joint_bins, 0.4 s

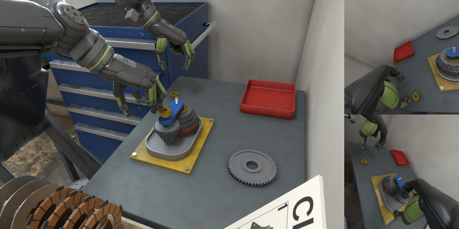R joints 90 31 -112 125 -141 58 -105, 388 -16 117, 0 0 -100, 80 60 0, 43, tips 15 17 124, 24 76 125, 6 73 124, -10 41 66, -22 39 59. L joints 89 57 -117 140 33 -87 114, 368 222 113, 0 0 -100, -94 -35 0, 44, tips 15 -17 124, 24 -76 125, 6 -76 125, -10 -40 66, -21 -39 60. Torso joints 455. Base. Camera 653 -392 410, -37 73 -57, 91 40 -8

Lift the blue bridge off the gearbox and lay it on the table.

130 115 132 100 143 116 115 117 128 128 128 128 128 128 128 131 129 128 128 128 128 128 128 128 128 128 128 128 127 128 117 128 128 128 128 128 128 128 128 128 128 128 128 128 128 128 128 128 128 128
